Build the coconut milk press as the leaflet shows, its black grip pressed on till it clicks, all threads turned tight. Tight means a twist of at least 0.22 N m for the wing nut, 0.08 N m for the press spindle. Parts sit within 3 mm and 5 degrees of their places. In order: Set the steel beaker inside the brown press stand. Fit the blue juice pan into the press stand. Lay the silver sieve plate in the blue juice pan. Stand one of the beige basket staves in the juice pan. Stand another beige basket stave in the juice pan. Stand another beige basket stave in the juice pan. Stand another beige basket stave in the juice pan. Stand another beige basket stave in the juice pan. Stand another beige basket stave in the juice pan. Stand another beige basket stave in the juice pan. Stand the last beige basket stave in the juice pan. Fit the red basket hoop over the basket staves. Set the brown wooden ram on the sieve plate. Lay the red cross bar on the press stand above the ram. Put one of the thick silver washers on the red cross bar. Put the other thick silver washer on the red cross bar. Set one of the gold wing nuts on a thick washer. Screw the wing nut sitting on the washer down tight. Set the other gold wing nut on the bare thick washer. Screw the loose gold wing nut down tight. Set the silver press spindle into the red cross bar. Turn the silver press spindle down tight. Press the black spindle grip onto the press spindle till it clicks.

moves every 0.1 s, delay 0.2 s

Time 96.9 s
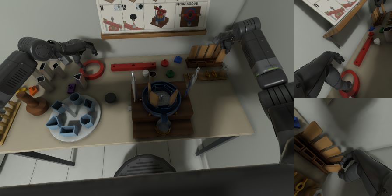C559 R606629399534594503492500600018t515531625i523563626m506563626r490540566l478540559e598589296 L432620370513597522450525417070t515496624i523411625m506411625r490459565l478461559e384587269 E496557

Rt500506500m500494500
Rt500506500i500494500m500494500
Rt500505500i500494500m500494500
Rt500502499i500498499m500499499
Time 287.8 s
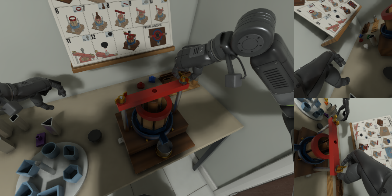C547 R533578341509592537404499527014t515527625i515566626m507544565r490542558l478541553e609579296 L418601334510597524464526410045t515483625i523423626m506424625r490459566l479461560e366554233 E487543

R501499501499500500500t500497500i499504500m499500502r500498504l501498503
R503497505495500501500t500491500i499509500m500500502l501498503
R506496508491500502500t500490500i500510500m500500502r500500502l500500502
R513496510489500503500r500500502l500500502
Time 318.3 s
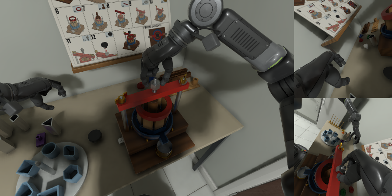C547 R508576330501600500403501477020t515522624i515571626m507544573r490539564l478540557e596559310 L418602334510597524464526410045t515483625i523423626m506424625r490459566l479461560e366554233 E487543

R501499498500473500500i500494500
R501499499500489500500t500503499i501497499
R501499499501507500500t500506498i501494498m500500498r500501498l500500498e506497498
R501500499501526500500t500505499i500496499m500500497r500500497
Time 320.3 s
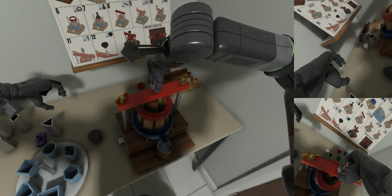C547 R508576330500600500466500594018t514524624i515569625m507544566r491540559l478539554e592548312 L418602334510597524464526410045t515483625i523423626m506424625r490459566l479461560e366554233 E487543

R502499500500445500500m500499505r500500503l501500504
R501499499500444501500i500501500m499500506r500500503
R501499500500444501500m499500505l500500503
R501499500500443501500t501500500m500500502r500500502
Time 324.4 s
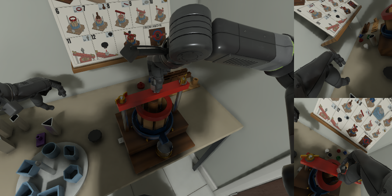C547 R508577330500600500470500596017t513524624i515568625m506545563r490542556l478542551e592547312 L418602334510597524464526410045t515483625i523423626m506424625r490459566l479461560e366554233 E487543

R502499499500446500500t501499500m500499505r500498503l500500503
R502499500500444500500i500501500m500498507r500499506l501498505
R501499500500443500500m500499507r500499505l500499503
R500499500500443500500m500500506r500500503l501497504
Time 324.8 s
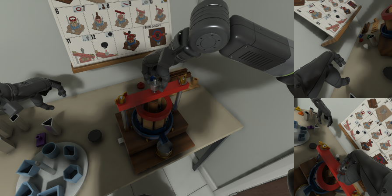C547 R508577330501600500419501559020t514522624i515571626m506544566r490541558l478542553e601552308 L418601334510597524464526410045t515483625i523423626m506424625r490459566l479461560e366554233 E487543

R500499500500443501500r500500502l501499504
R500499500500443501500r500500502l501499504
R501500499500443500500t500501500i500498500m500500502r500500504e465504519
R501499498500451500500t500505500i500494500
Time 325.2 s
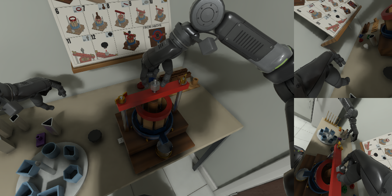C547 R508577330500600500401500486020t515522624i515572626m507543573r490540563l479539558e598558309 L418602334510597524464526410045t515483625i523423626m506424625r490459566l479461560e366554233 E487543

R500499498500464500500
R500499499500482500500t500504500i500494500
R501499499501497500500i500497499m500501499
R502499499501517500500t501506498i501494498m500500497r500500497l500501498
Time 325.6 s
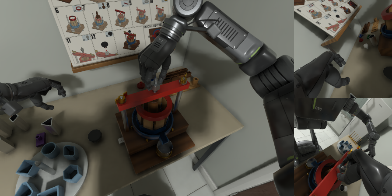C547 R508576330500600499426500433016t515525624i515568626m507543575r490540566l479539559e586559315 L418601334510597524464526410045t515483625i523423626m506424625r490459566l479461560e366554232 E487543

R502499499501535500500i501495498l501500497
R502500499500548500500t501509498i501492498m500500497r500500497e537496482
R502499499500554500500t501510498i501491498m500500497r500500497l501500498
R501499499500557500500t502511498i501490498m500500497r500500497l500500498
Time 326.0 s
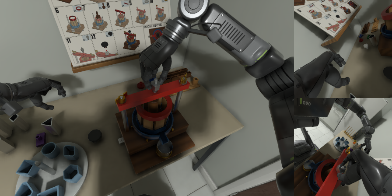C547 R508576330501600500410501456015t515525624i515567625m507543572r490540564l479539557e590559314 L418601334510597524464526410045t515483625i523423626m506424625r490459566l479461560e366554232 E487543

R501499498500557501500t502511498i501488497m500500497l500500498
R500499498501558501500t503512498i502487497m500500497r500500497l500500498
R500499498501558501500m500500497l500501498
R500499498500558500500m500500497r500501497l500501498
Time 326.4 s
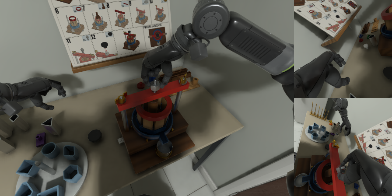C547 R508577330501600500405501530013t514527624i515567625m507543568r490540561l479539555e601556307 L418601334510597524464526410045t515483625i523423626m506424625r490459566l479461560e366554232 E487543

R499499498500557501500t502510497i501489497e477482514
R499499498501548500500t501504499i501495499m499500500r499500500
R499499498501536500500t500499500i500500499m500500502r500499502l500499501
R499499499t500499500i500501500
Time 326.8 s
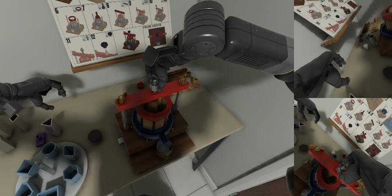C547 R508577330500600499452501588013t514527624i515567625m507543565r490541558l479540553e598550309 L418601334510597524464526410045t515483625i523423626m506424625r490459566l479461560e366554233 E487543

R499499499501503500500t501498500i500502500
R500499499501483500500t501498500i500502500
R501499499500466500500t501497500i500503500
R502499500500453500500e529512483
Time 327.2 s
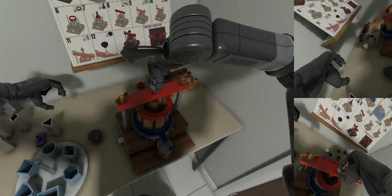C547 R508577330500600500470500595017t513524624i515568625m507543567r490540560l478539554e593547312 L418601334510597524464526410045t515483625i523423626m506424625r490459566l479461560e366554233 E487543

R502499499500447500500i500502500m500500503r500500502l501500502
R502499499500444500500t501499500m500500505l500500503
R501499500500443500500t501500500m499500505l500500503
R501499501500442501500m499500504r500500502l500500503
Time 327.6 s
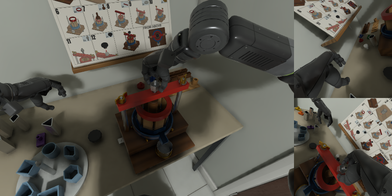C547 R508577330501600500419501559021t514522624i515571625m507543569r491539561l479539555e601551307 L417602334510597524464526411045t515483625i523423626m506424625r490459566l479461560e366554233 E487543

R500499500500443501500r500500502
R500500499500443501500m500500502r500500502
R500499498500443500500t500501500i500499500r500501503l500500502
R500499499500452500500t500505500i500495500
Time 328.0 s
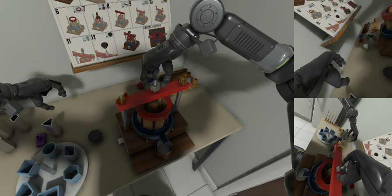C547 R508577330500600500401500486021t515522624i515572625m506543573r491539563l479539558e599557309 L418602334510597524464526410045t515483625i523423626m506424625r490459566l479461560e366554233 E487543

R500499499500464500500e472498513
R501499499501480500500t500499500i500495500
R502499498501491500500t501500500i500498500
Rt500504499i500496499m500500499l501500499
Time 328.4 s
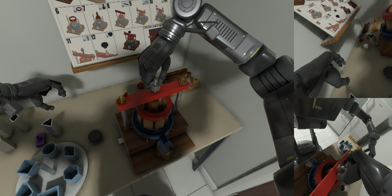C547 R508577330500600499426500433016t515525624i515568625m506543574r491540566l478539560e586559315 L418602334510597524464526410045t515483625i523423626m506424625r490459566l479461560e366554232 E487543

Rt501510498i501492498m500500497r500500497l501500497
R501499500
R500499500500502500500i501492498m500500497
R500499500500504500500t501508499m500500497r499500497l501500497
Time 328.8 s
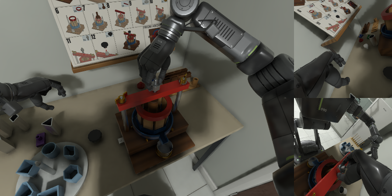C547 R508577330500600500429500430014t515526624i515567625m506543572r491540564l479539558e585558316 L418601334510597524464526410045t515483625i523423626m506424625r490459566l479461560e366554232 E487543

R500499500500512500500i501491498m500500497
R501499500500527500500t500509498m500500497r500500497
R501499500500542500500t500510498i501491498m500500497r500501497l500500498
R501499500500552500500m500500497l500500498
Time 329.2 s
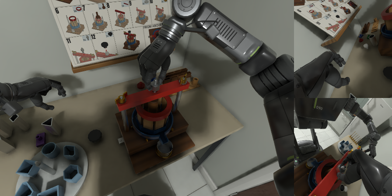C547 R508577330500600500422500438014t516526624i516566625m506543569r490540561l479539555e586558315 L418601334510597524464526410045t515483625i523423626m506424625r490459566l479461560e366554233 E487543

R501499499501555500500i501490498m500500497r500501497l500500498e534490481
R501499499501557500500l500501498
R500499499500557501500t500511497i501489497m500501498r500501498
R500500499500557501500t500512497
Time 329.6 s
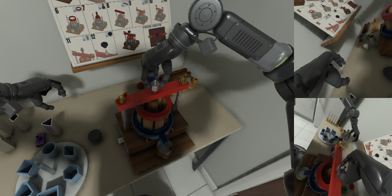C547 R508577330501600500400501502014t516526624i516566625m506543565r490541558l479539553e598557309 L418601334510597524464526410045t515483625i523423626m506424625r490459566l479461560e366554233 E487543

R500500499500557501500r499501499l500501499
R500500499500557500500m500501499r499501499
R499499499500553500500t501507498i501494498r500501500e474480515
R499499499500542500500t500501500i500499500m500499500r501500500l500499501
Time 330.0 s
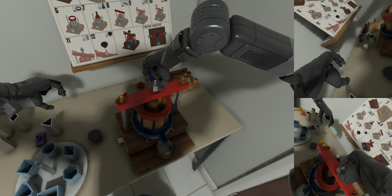C547 R508577330500600500430500571014t514526624i515565625m506544563r490542556l478541551e602551307 L418601334510597524464526410045t515483625i523423626m506424625r490459566l479461560e366554233 E487543

R499499499500528500500t501499500i500501500m500499501
R500499499500511499500t501499500i500502500
R501499499500494499500t502498500i500503500
R501500499500474499500t502498500i500503500
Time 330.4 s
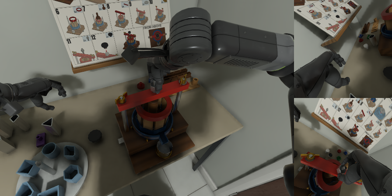C547 R508578331499600500473500596016t513524624i515566625m506544563r491542556l478540552e593546312 L418602334510597524464526410045t515483625i523423626m506424625r490459566l479461560e366554233 E487543

R502500499499458500500t501498500i500503500
R502500500499448500500t500499500i500503500m500500502r499499502l501500502
R502499500500445501500m500500506l501500503
R501499500500444501500m500499507r499499506
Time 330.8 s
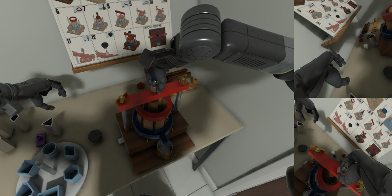C547 R508578330501600499439501579020t515522624i515570625m506544564r491542556l478540552e598549309 L418602334510597524464526410045t515483625i523423626m506424625r490459566l479461560e366554233 E487543

R501499499500445501500m500500506r500499504l500499505
R500499499500444500500m500500505
R500499499500443500500m500500502r500500502l500500504e477509515
R500499500500443501500m500500502r500501503l501500502
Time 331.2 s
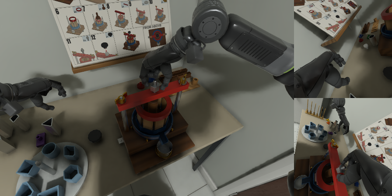C547 R508578330501600500401501517021t515521624i515572625m506543571r490541562l478539557e602555307 L418602334510597524464526410045t515483625i523423626m506424625r490459566l479461560e366554233 E487543

R501499499500446501500t500504500i500497500r500500504
R501499499500457501500t500505500i500496500
R501499498500471500500t500505500
R501499499501488500500t500504500i500496500
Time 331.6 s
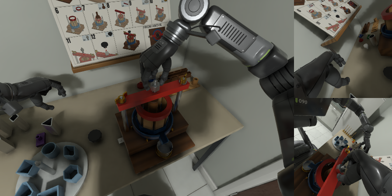C547 R508578330500600499416500445019t515523624i515570625m506543573r490541565l479539559e591558313 L418601334510597524464526410045t515483625i523423626m506424625r490459566l479461560e366554233 E487543

R501499499501505499500t500499500i500496500
R501499499501525499500t500501500i500499500e521496491
R501499499500541500500t501506499i501495499m500500499r500500499l500500499
R502499499500551501500t502512498i501492498m500500497r500500497l500500497
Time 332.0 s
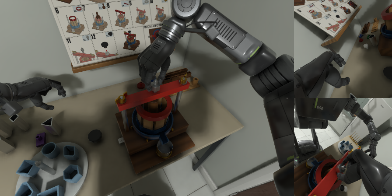C547 R508577330500600500422500437016t514525625i515568626m506543574r490540566l479539559e586558315 L418601334510597524464526410045t515483625i523423626m506424625r490459566l479461560e366554232 E487543

R502500499500555501500t503514496i501490497l501500497
R501500498500557500500t503513497m500500497r500500497e529487482
R500499498500557500500t503513497i501489497m500500497r500500497l501501497
R499499497501556501500m500500497
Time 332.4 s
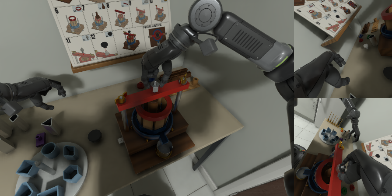C547 R508578331501600500400501500013t514527624i515567625m507543571r490540563l479539557e598556309 L418601334510597524464526410045t515483625i523423626m506424625r490459566l479461560e366554232 E487543

R499499497501556501500t504513497m500500497r500500497
R498499498501556501500m500500497r500500497l500500498
R498499498500554501500t503509498i501492498m500500498r500500498
R498499498501544501500t501502500i500498500m500500501r500500501l500500501
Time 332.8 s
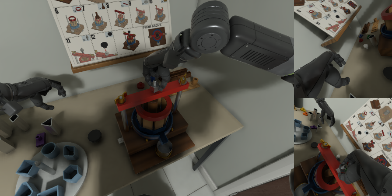C547 R508578331501600500428501569013t513527624i515566625m507543567r490540560l479540554e602551306 L417601334510597524464526410045t515483625i523423626m506424625r490459566l479461560e366554233 E487543

R497499499501531500500t500499500i500501500m500500502e477486512
Rt501499500i500501500
R499499499500498500500t502499500i500502500
R500499499500478500500t502499500i500503500
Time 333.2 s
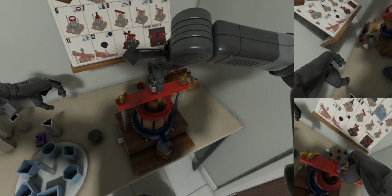C547 R508578330500600500472500596016t510525624i515568625m507543567r490540561l479540554e594545311 L418601334510597524464526410045t515483625i523423626m506424625r490459566l479461560e366554233 E487543

R501499499500461500500t502498500i500502500
R502499499500450500500
R502499499500445500500
R501499500500445501500t501499500i500501500m500500503r500500502l500500502
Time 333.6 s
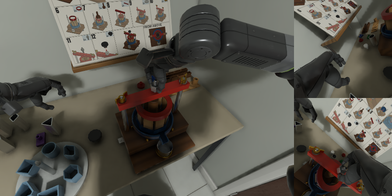C547 R508578330501600500442501581019t512523624i515570625m507543568r490540561l479540555e598547309 L418601334510597524464526410045t515483625i523423626m506424625r490459566l479461560e366554233 E487543

R500499500500445501500t502500500m500500505r500500503l500500503
R501499500500445501500
R501499499500443500500t501500500r500500502e478509514
R500499499500443500500m499500502r500500502l500500501
